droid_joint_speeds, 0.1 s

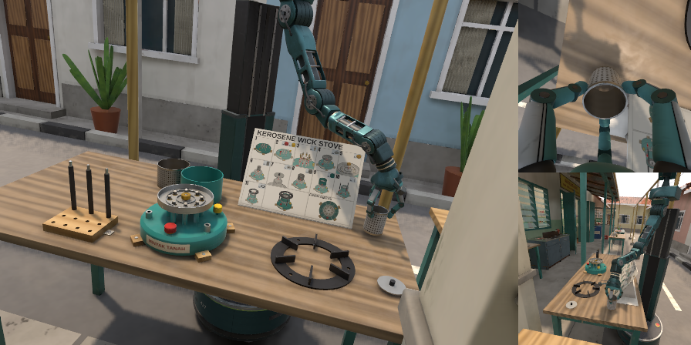R joints 4 28 53 26 -48 138, 588 4 92, 0 0 -100, -89 -45 1, 59, tips 0 -37 152, 33 19 152, -33 19 152. Torso joints 827. Base. Camera 1061 -1046 595, -67 65 -36, 66 74 12

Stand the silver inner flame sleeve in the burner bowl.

[0.33, 0.09, 0.20, -0.03, -0.28, 0.11, 0.70, 0.000, 0.000, 0.000, 0.000, 0.000, 0.000, 0.000, 0.000, 0.000, 0.000, 0.000, 0.000, 0.00]
